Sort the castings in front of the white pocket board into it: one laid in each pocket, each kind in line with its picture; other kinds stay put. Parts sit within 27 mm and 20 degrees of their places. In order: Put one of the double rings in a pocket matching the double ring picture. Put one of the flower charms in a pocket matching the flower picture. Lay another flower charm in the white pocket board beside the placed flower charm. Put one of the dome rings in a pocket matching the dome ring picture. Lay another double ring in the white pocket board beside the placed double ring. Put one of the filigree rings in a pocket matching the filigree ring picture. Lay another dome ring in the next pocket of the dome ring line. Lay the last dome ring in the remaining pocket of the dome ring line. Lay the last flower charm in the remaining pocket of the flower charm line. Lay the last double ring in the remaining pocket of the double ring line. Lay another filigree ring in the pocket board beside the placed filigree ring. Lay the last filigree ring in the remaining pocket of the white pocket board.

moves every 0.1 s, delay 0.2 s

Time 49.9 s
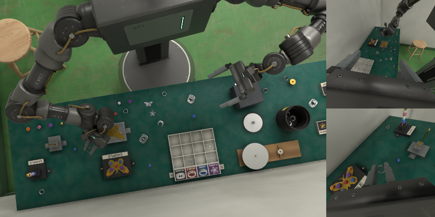C584 R418815233455561435418499557022e372751278 L546745292418544463470522593110e647723362

R557499483500488500500
R558499485500488499500
R559499487500488499500
R559500490500489500500
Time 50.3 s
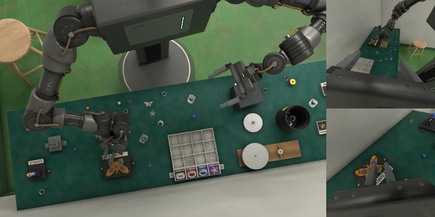C584 R441815224466561429409499542022e386755270 L546745292418544463470522593110e647723362

R560499492500489500500
R560499495500488500500
R559499497500488499500
R559500500500489499500
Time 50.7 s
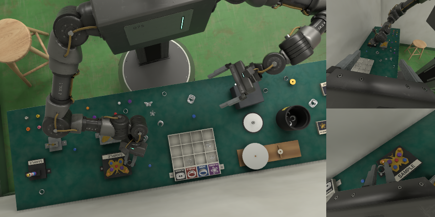C584 R465814220478561424404499527022e402760265 L546745292418544463470522593110e647723362

R560499502500490500500
R560499504500489500500
R560499504500489500500
R560500505500490499500
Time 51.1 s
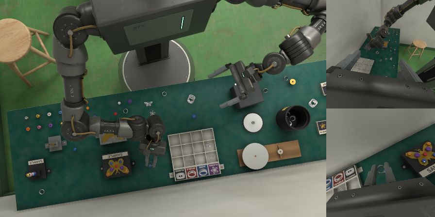C584 R489814219490561422401500512022e419762262 L546745292418544463470522593110e647723362

R559500505500491500500
R560501505500491500500
R558503505500492500500
R557508505500492499500
